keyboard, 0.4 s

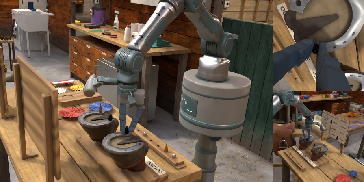R -14 485 957, -1 100 0, -100 -1 5, 12. Base. Camera 622, 2 34 94, 100 -5 0

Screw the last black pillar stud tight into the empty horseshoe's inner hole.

> a2 w1 e7 z10
